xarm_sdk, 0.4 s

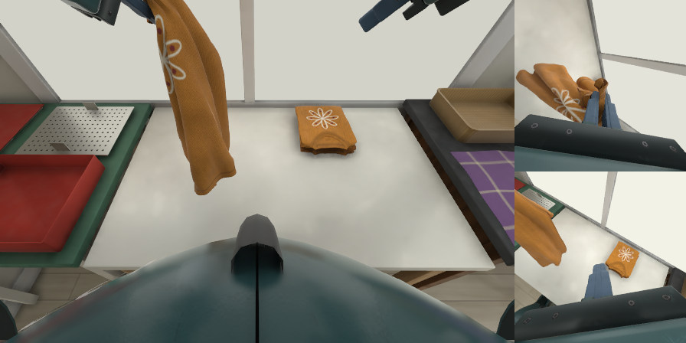R 464 -159 1216, 60 30 -74, 66 -72 23, 0. L 494 147 1215, 63 -28 -72, 61 -39 69, 8. Base. Head 0 52. Camera 104 0 1333, 61 0 -79, 0 -100 0
right.set_servo_cartesian([463.7, -159.0, 1216.4, 162.6, -38.7, 53.5])
right.set_gripper_position(0)
left.set_servo_cartesian([494.3, 146.5, 1214.8, 136.5, -4.1, 61.5])
left.set_gripper_position(58)
base.move(0.0, 0.0, 0.0)
head.move(0.0, 52.1)

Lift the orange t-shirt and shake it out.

right.set_gripper_position(8)
left.set_servo_cartesian([494.4, 146.3, 1215.0, 136.5, -4.0, 61.5])
left.set_gripper_position(61)
